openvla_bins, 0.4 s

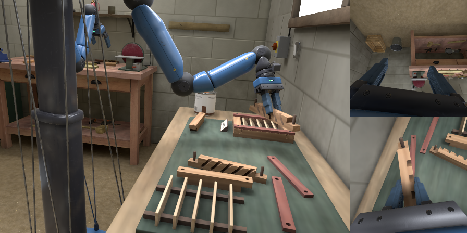R 361 -23 1022, 13 96 -26, -95 4 -31, 28. L -450 -446 1699, 7 57 82, -93 -26 26, 94. Base. Camera 1388, 6 -95 -30

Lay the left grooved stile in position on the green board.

76 174 150 131 77 112 0 128 128 128 128 128 128 255 128 128 128
